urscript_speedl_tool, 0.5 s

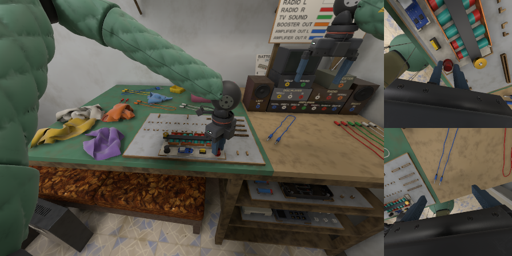R 435 144 501, 0 100 0, 98 0 -21, 110. L 96 368 389, 0 100 0, 74 0 67, 26. Base. Camera 1231, 0 57 82, 100 0 0

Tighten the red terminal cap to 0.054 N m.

speedl(in_tool([0.000, 0.000, 0.000, 0.00, 0.00, 0.00]), a=5) # right
rq_move(0) # right
speedl(in_tool([0.000, 0.000, -0.001, -0.01, -0.01, -0.28]), a=5) # left
rq_move(255) # left
set_base([0.000, 0.000, 0.000])
